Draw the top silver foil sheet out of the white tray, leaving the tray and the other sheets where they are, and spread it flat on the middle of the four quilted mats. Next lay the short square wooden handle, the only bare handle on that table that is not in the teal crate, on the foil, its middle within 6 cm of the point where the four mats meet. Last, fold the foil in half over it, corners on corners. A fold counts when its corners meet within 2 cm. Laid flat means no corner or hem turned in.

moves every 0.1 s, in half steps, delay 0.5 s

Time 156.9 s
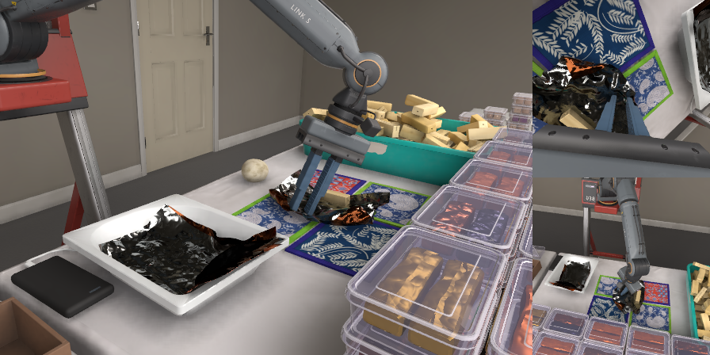C519 R519582438464593492410463477028e456462462

R488510498507500475510
R486508497506500477500
R488510498505500480508
R486506497505500487500
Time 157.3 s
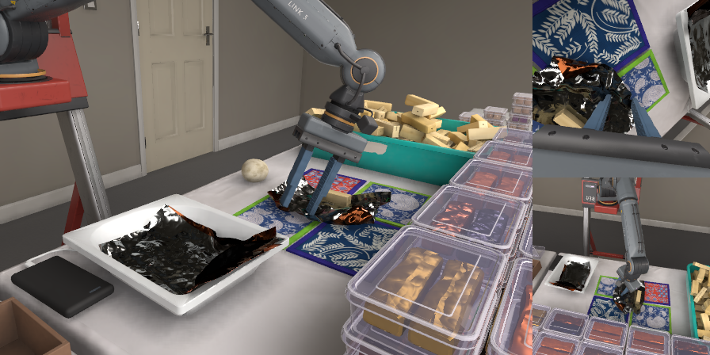C519 R518582438467594492409466477048e454457461

R488504498503500491500
R488502498502500494500
R491502497501500496500
hold
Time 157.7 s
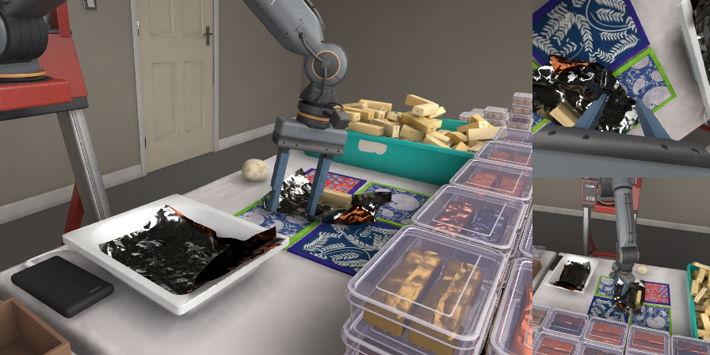C519 R515583437486599497404486476068e446445459

R498500499
R500500500500500500500
hold
hold
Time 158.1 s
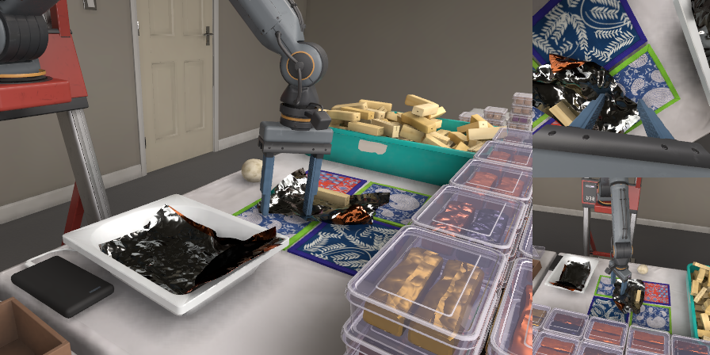C519 R512584437495600499403495476075e442440458

hold
hold
hold
R498486499
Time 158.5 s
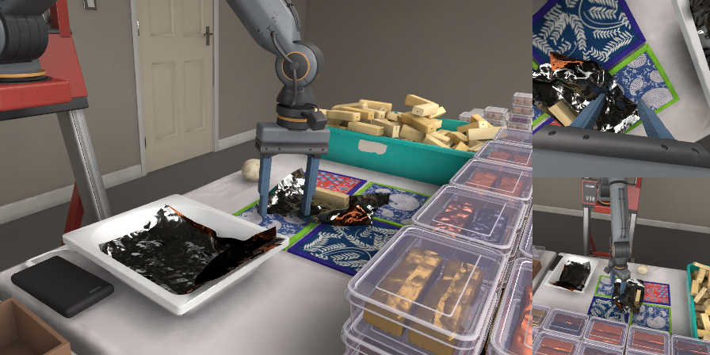C519 R512584436496600499403496475075e441439458

R500470500500500500497
R504460501498494499500
R508460501496484499490
R511468500497478497500
R515480499497474497492
R517486500494468498500
R519490500494466498492
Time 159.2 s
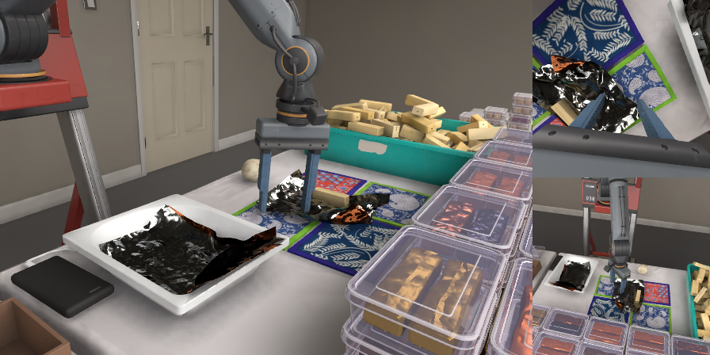C519 R512581436496600499403496475075e440438458

R519490500494466498500
R520490498494466498492
R519490500494466500500
R517492500496466501492
